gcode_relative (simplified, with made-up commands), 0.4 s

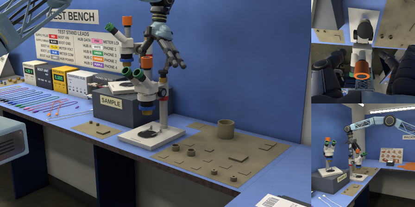R 903 26 310, -21 0 -98, -5 -100 1, 96, tips 0 -61 176, 30 122 159, 0 58 178, -30 124 157. Base. Camera -323 -855 599, 78 56 -29, 58 -82 -2

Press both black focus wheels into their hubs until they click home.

G91 G1 X-38.3 Y3.7 Z59.3 A0.0 B-6.7 C0.0 S96.3
